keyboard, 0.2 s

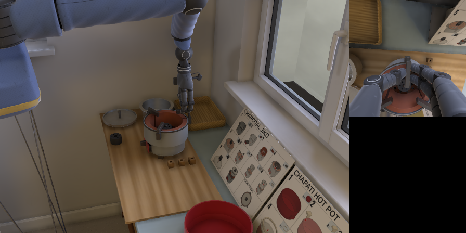R 53 866 1589, 3 100 -7, 27 -8 -96, 6, tips 0 -14 176, 15 14 178, -15 14 177. Camera 1847, 0 50 87, 100 -1 0

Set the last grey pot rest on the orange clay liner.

> f3 s1 x6
